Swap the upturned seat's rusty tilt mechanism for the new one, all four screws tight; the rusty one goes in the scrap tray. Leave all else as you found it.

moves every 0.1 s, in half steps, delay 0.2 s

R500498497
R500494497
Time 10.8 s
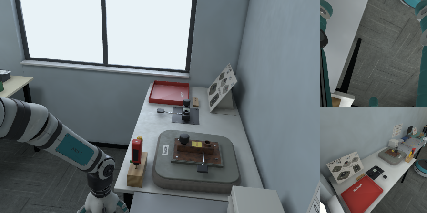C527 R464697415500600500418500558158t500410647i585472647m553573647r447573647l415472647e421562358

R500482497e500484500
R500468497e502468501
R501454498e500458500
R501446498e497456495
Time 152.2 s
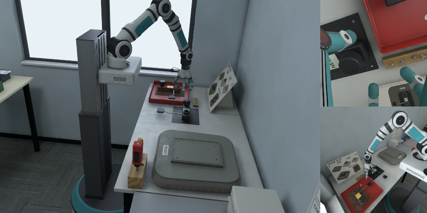C527 R554702723500600501598500518085t500450647i613463629m530541647r470541647l387464629e505557687

R509536403
R509554413
R504560433
R503554463
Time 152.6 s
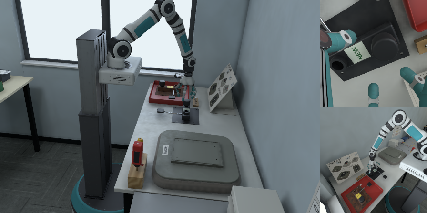C527 R557707701500600500600500505085t500450647i613463629m530541647r470541647l387464629e510557677

R500538484
R497516495
R497502497500502500500
hold
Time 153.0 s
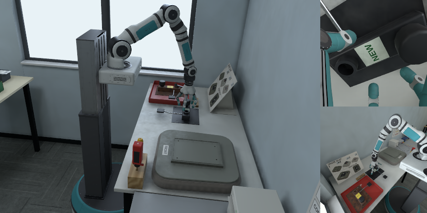C527 R558719692500600500600500506085t500450647i613463629m530541647r470541647l387464629e517565675

hold
R498522499
R498546499
R498556499
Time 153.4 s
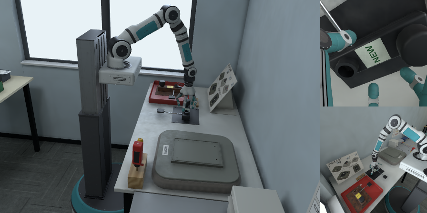C527 R558720692500600500600500505085t500450647i613463629m530541647r470541647l387464629e517565675

R498550499
R498528499
R497508497
R498498499
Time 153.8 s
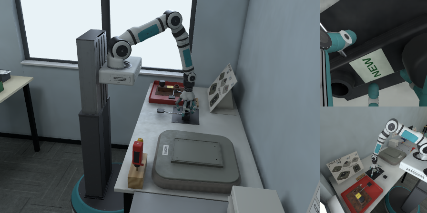C527 R558730692499600500600501505085t500450647i613463629m530541647r470541647l387464629e522574677

hold
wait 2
Rt500504500m498497500r502497500
Rt500505500m497496500r503496500
Rt500505500m497496500r503496500
